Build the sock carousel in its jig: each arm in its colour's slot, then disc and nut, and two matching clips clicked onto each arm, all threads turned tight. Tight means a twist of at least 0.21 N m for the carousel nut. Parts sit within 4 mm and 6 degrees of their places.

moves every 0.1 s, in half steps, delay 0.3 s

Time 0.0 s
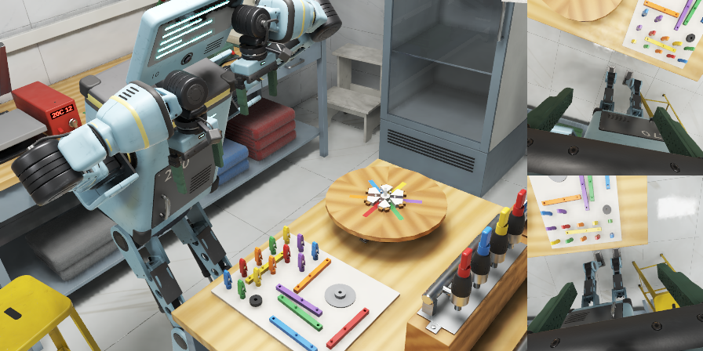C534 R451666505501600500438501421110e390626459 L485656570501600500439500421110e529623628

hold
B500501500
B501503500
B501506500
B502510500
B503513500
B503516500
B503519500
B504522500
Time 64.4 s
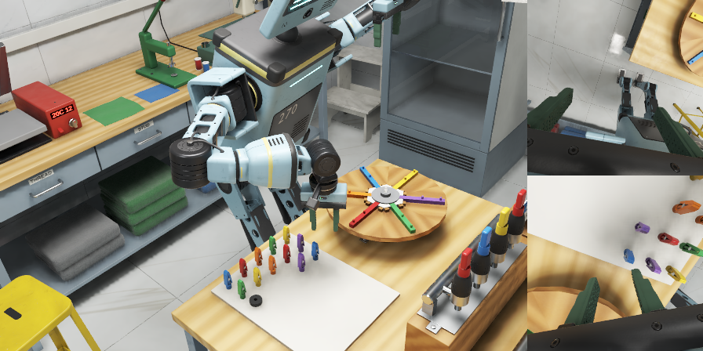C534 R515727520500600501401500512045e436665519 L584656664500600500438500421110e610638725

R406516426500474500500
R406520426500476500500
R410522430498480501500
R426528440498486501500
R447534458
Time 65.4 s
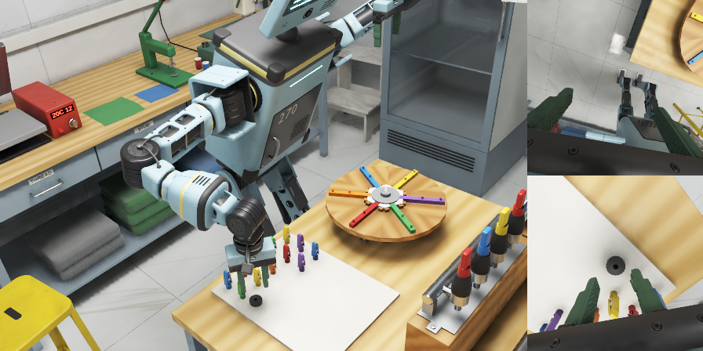C534 R474740488500600500402500480045e412670531 L584656664500600500438500421110e610638725

hold
R501510502
R501522502
R500536503
R498542501
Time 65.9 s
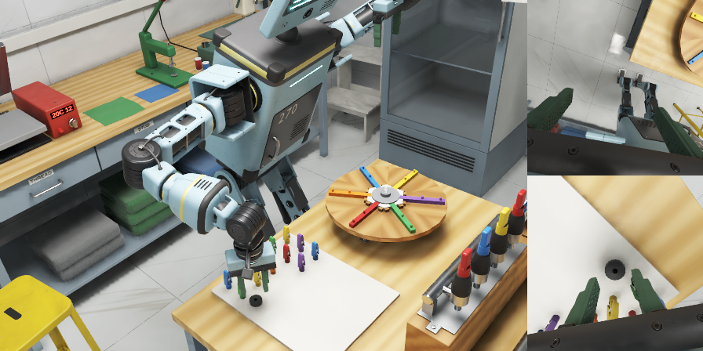C534 R474742488500600500402500480045e412670530 L584656664500600500438500421110e610638725

R498532501
R500518500
R502508499
hold
hold
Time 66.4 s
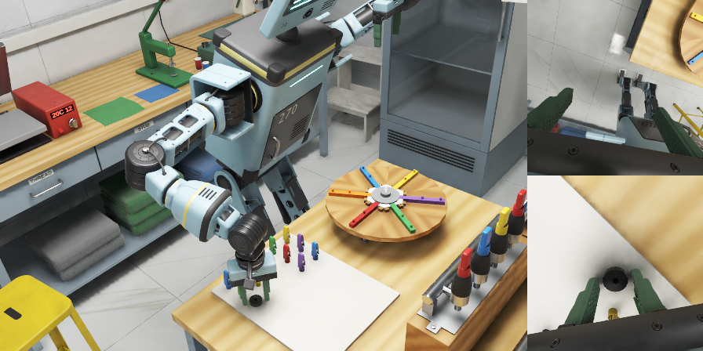C534 R474750488500600500402500480045e414671529 L584656664500600500438500421110e610638725

R498500501500500500460
R498500501500500500460
R500500500500500500460
R500500500500500500469
hold
R500500500
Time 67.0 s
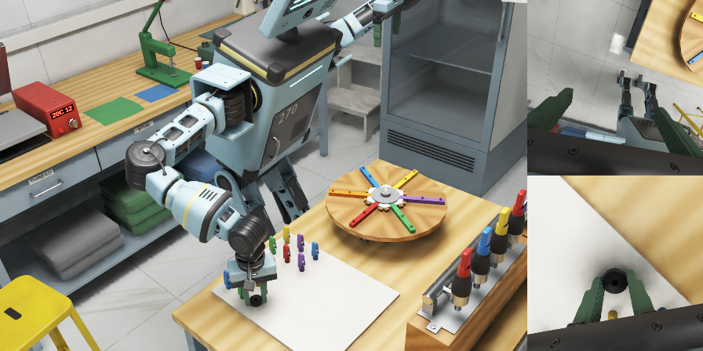C534 R474751488500600500402500480030e414671529 L584656664500600500438500421110e610638725

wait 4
R500484500
R503464500
R514436509
R530416522
R557422541500504500500
R583442558500510500500
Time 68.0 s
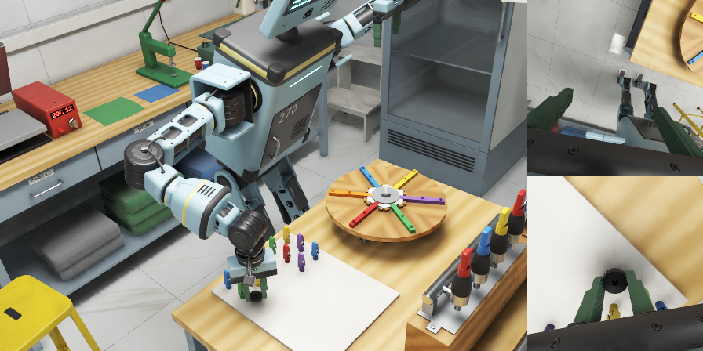C534 R475743489500600500402500480030e412670530 L584656664500600500438500421110e610638725

R595462569501514502500
R600472572501514502500
R602478573500516500500e570488465
R602478573500516500500e577482467
R600476572500516500500e593484469
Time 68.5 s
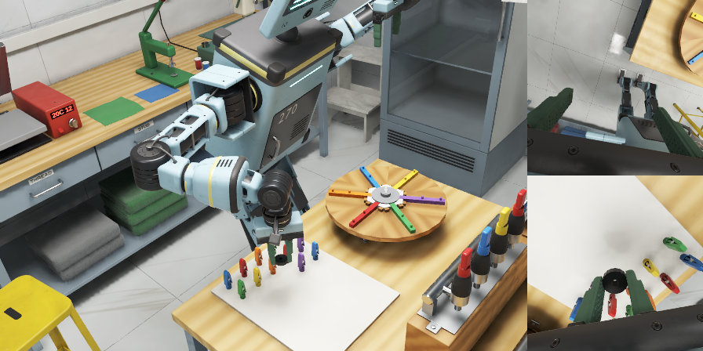C534 R497728505499600500401499489030e423669524 L584656664500600500438500421110e610638725

R599478573502516499500e595486475
R600478572502516499500e600486481
R602478573500516500500e611482487
R599480573500516500500
R600478572499516498500
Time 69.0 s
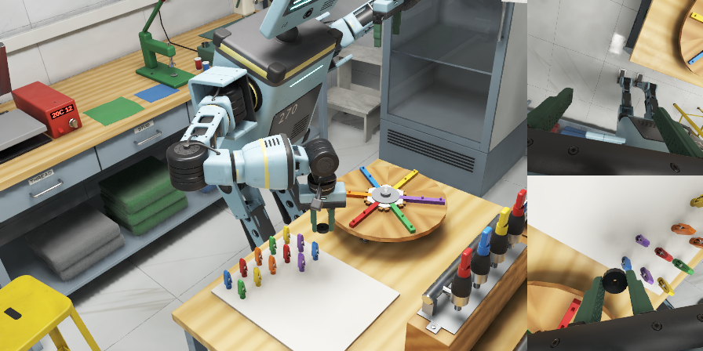C534 R525722525500600500400500504030e449664516 L584656664500600500438500421110e610638725

R602476573500514497500
R599478573502514499500
R591484567500512500500e603484529
R581492559e589486531
R554504538500502497500
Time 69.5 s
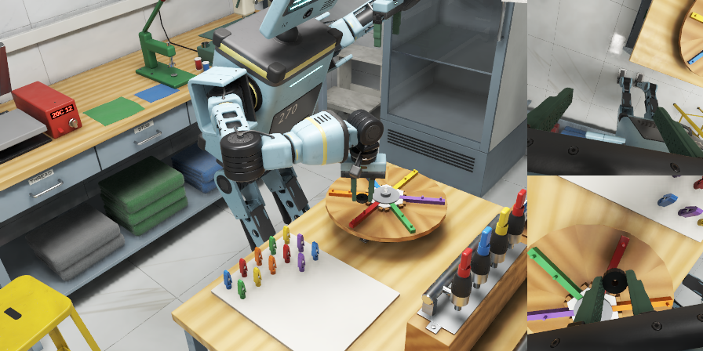C534 R552715545500600500402500519030e480661519 L584656664500600500438500421110e610638725

R527514519
R510510505
R501504502500500500500
hold
R500500500
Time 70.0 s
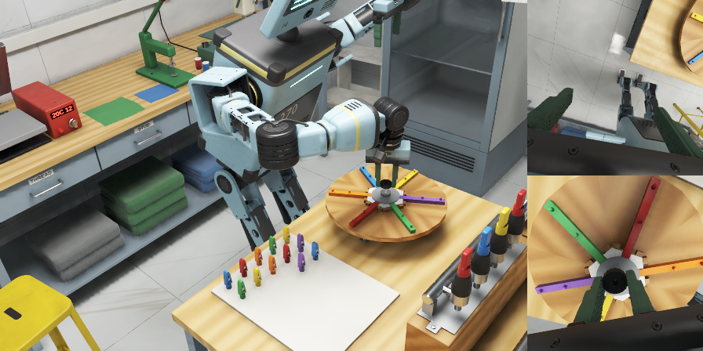C534 R565716554500600500402500522030e495660524 L584656664500600500438500421110e610638725

R500500500
R502502511
R504506523
R505514527
R505522524
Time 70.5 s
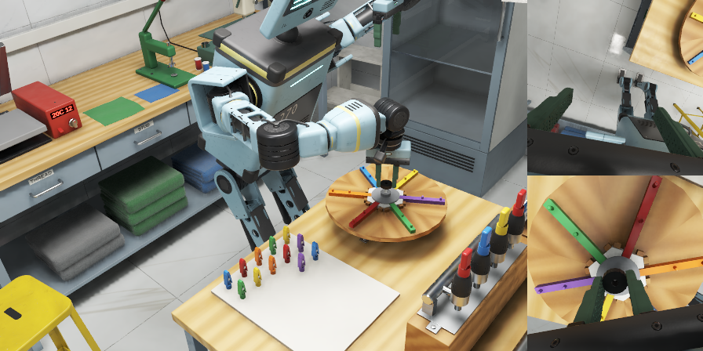C534 R566716555500600500402500522030e495660524 L584656664500600500438500421110e610638725

R503522516
R501520504
R500518500
R500514500
R500508500
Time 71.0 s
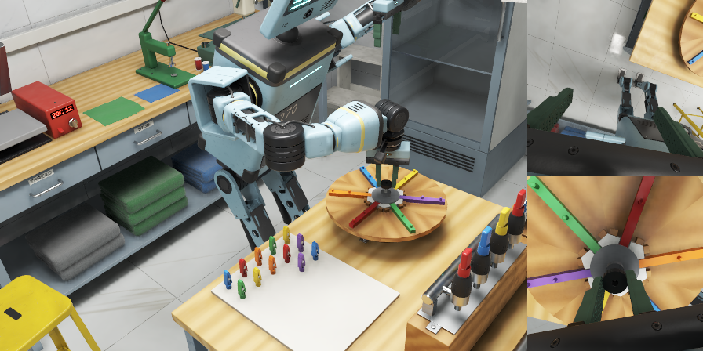C534 R567721560500600500402500522030e498662525 L584656664500600500438500421110e610638725

hold
hold
R500502500500548500500
R500502500500596500500
R500502500498614501500e501492502
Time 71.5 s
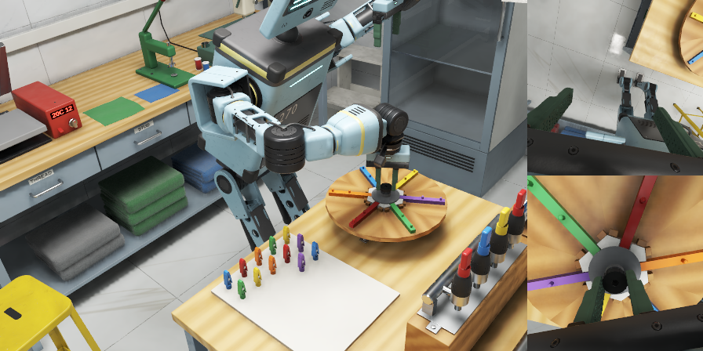C534 R567723560500600500402500522030e498663525 L584656664500600500438500421110e610638725

R500502500498616501500
R500502500500616500500
R500502500500616500500
R500502500498616501500e501492502
R500502500498614501500
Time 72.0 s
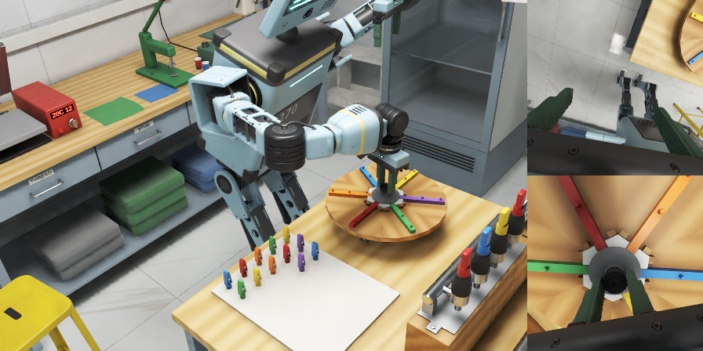C534 R567723560500600500466500594030e498662525 L584656664500600500438500421110e610638725

R500502500498614501500
R500502500498616501500
R500502500498616501500e501490502
R500502500498616501500
R500502500498614501500
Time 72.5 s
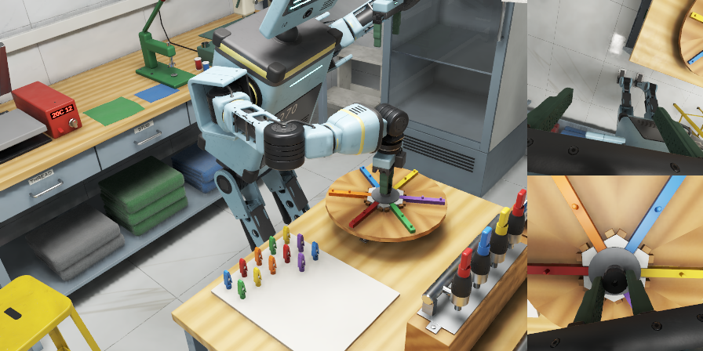C534 R567723560500600500568500573030e498661525 L584656664500600500438500421110e610638725

R500502500498614501500
R500502500500614503500e503490503
R500502500500610503500
R500500500498586501500
R501502502500556500500
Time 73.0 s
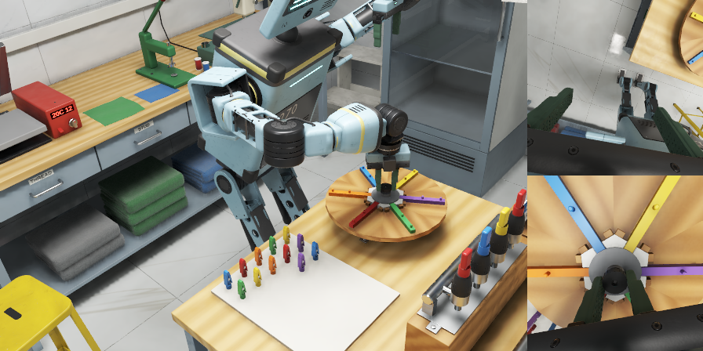C534 R567723560500600500597500474030e498659526 L584656664500600500438500421110e610638725

R501500502500530500500
hold
hold
R500500500501500502514
hold
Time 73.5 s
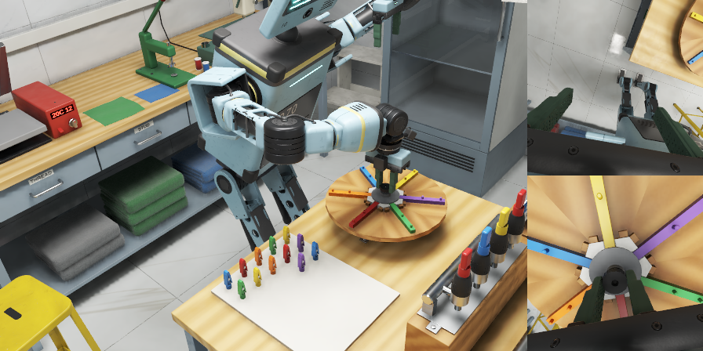C534 R567723560500600499574500433030e499658526 L584656664500600500438500421110e610638725

hold
hold
R500500500500492500500
R500500500502452499500
R500500500502410499500
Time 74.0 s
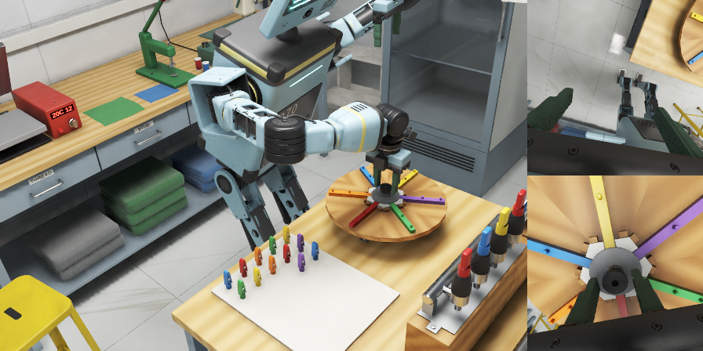C534 R567723560499600500574500433044e499658526 L584656664500600500438500421110e610638725

R500500500500390500500
R500500500500386500500e500498500
R500500500502386499500
R500500500502388499500
R500502500500386500500
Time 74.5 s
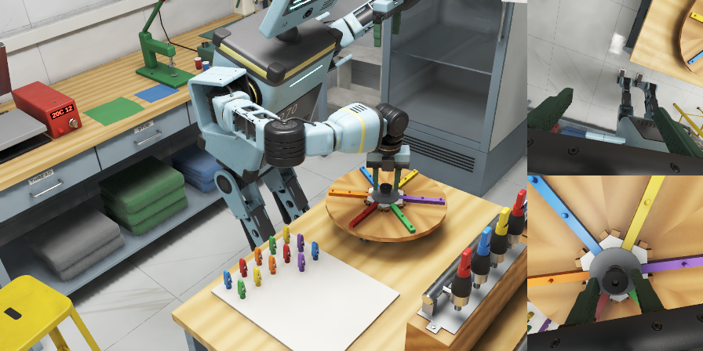C534 R567723560500600500600500505044e499659526 L584656664500600500438500421110e610638725

R500502500500386500500
R500500500502386499500
R500498500502388499500e500500500
R500500500500388500500
R500500500500388500500
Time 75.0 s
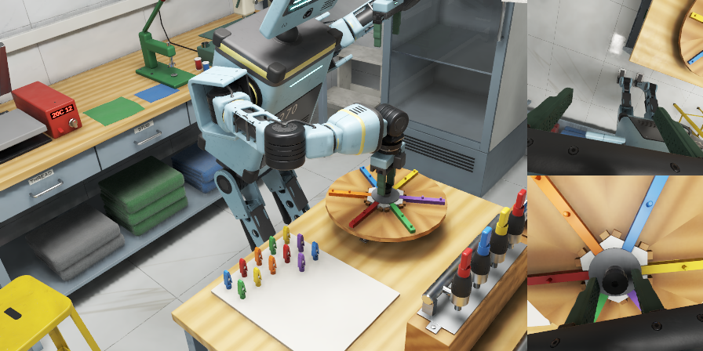C534 R567723560500600500543500590044e498662525 L584656664500600500438500421110e610638725

R500500500502386499500
R500500500502388499500
R500502500500388500500e501500502
R500500500500386500500
R501498502500386500500
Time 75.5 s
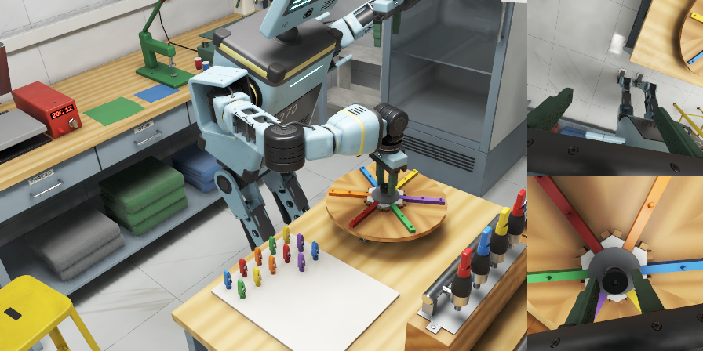C534 R567723560500600500442500581044e498663525 L584656664500600500438500421110e610638725

R500502500501388502500
R500500500503388500500
R500500500502388499500e499500498
R500500500500386500500
R500500500500386500500
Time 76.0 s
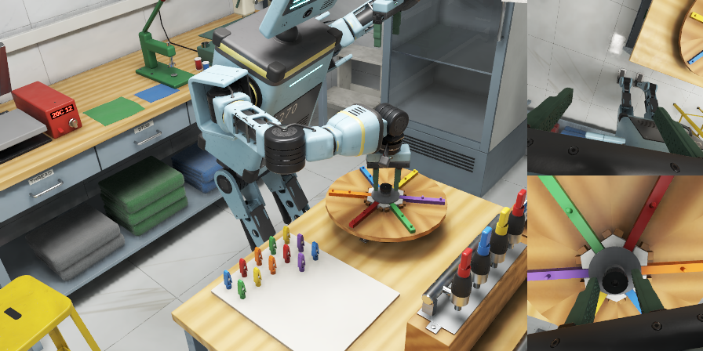C534 R567723560500600500401500488044e498664525 L584656664500600500438500421110e610638725

R500500500502386499500
R499500498500388500500e500500500
R500500500500388500500
R501500502500390500500
R500500500500414500500
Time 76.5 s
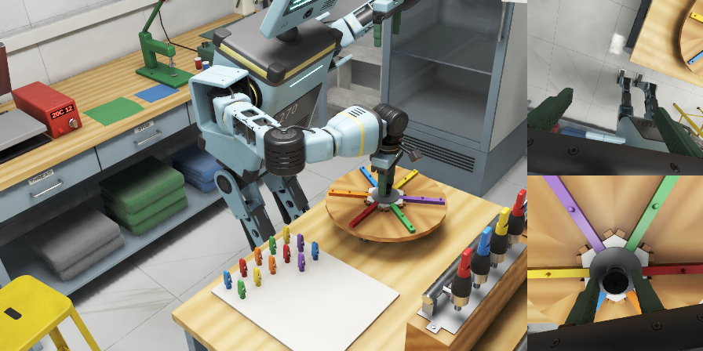C534 R566724560500600500463500407044e498665525 L584656664500600500438500421110e610638725

R500500500500444500500
R500500500500472500500
R500500500500492500460
R500500500500500500460
R500500500500500500460
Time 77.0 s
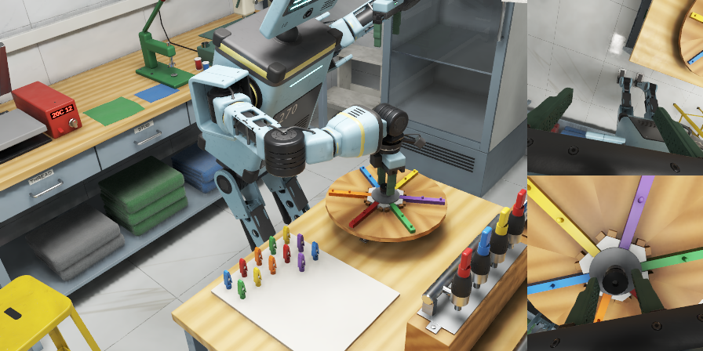C534 R567723560500600500530500405044e498666525 L584656664500600500438500421110e610638725

R500500500500500500470
R500500500500508500500
R500500500500548500500e500492500
R500500500500590500500
R500500500500610500500
